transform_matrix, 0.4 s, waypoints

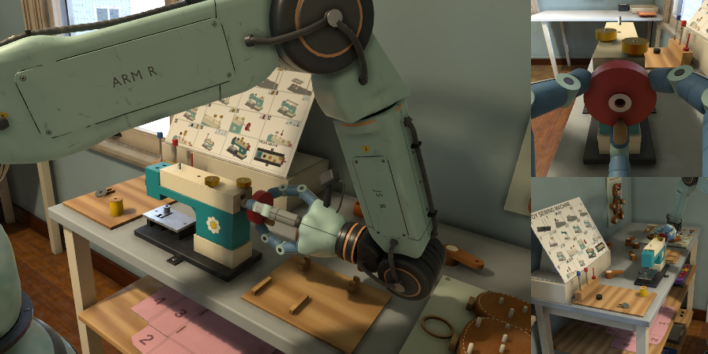R 389 -73 130, 1 100 1, 86 0 -50, 50, tips 0 -32 146, 29 17 146, -29 17 146. Base. Camera -125 -429 435, 76 53 -37, 58 -81 5
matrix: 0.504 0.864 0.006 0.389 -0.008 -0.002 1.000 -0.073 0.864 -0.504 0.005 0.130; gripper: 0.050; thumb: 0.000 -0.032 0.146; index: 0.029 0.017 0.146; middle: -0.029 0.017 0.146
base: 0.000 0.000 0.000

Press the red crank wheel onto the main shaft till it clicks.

matrix: 0.504 0.864 0.005 0.388 -0.007 -0.002 1.000 -0.067 0.864 -0.504 0.005 0.128; gripper: 0.035; thumb: 0.000 -0.021 0.142; index: 0.014 0.007 0.141; middle: -0.015 0.009 0.141
